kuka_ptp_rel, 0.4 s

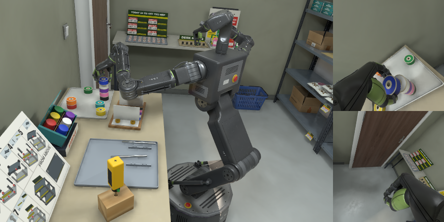R joints 97 72 -64 114 81 -91 40, 449 -325 1122, -1 1 -100, 100 1 -1, 0, tips 14 38 123, 19 49 125, 7 44 69, -10 41 61, -21 40 55. L joints 57 61 -40 102 40 -104 68, 506 435 993, -2 2 -100, -65 -76 0, 49, tips 15 -13 124, 24 -76 125, 6 -76 125, -10 -42 56, -22 -42 51. Torso joints 395. Base. Camera -749 1218 1652, 59 -64 -50, -69 -71 9

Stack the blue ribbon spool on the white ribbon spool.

R: PTP_REL {A1 0.07, A2 0.13, A3 0.07, A4 0.22, A5 0.08, A6 -0.06, A7 0.09}
L: PTP_REL {A1 0.99, A2 -3.14, A3 -1.62, A4 -2.38, A5 -2.40, A6 -0.44, A7 -0.21}
L: GRIP(34.2)
